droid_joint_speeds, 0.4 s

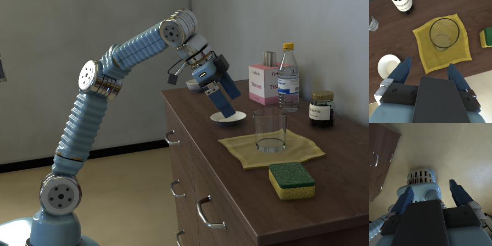R joints -19 11 7 63 -21 114 19, 424 -202 130, 0 0 -100, 0 -100 0, 94. L joints 54 11 68 68 -50 85 16, 516 426 116, 42 30 -86, 30 -94 -18, 94. Torso joints 234. Camera 926 -362 354, -55 78 -30, 83 55 -9

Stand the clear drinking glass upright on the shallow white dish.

[0.00, 0.00, 0.00, 0.01, 0.00, 0.00, 0.00, 0.00, -0.04, 0.21, 0.38, -0.05, -0.25, -0.13, 0.43, 0.00, 0.001]
